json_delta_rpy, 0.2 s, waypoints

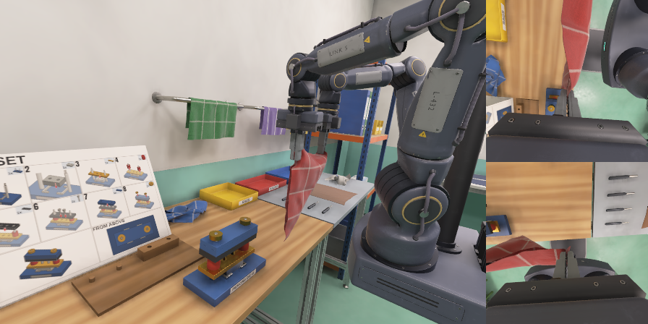R 332 -4 297, 0 0 -100, 2 -100 0, 2. L 330 202 297, 0 -9 -100, -100 -1 0, 2. Base. Camera 45 832 406, 58 -79 -20, -79 -60 9

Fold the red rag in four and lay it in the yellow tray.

{"right": {"position": {"x": 2.3, "y": -0.4, "z": -7.0}, "rotation": {"roll": 0.0, "pitch": 0.0, "yaw": -0.3}, "grip": 0.00}, "left": {"position": {"x": 1.7, "y": 0.2, "z": -7.1}, "rotation": {"roll": 0.4, "pitch": 0.4, "yaw": 0.0}, "grip": 0.00}, "base": {"forward": 0.0, "left": -0.1, "turn_left": 0.0}}
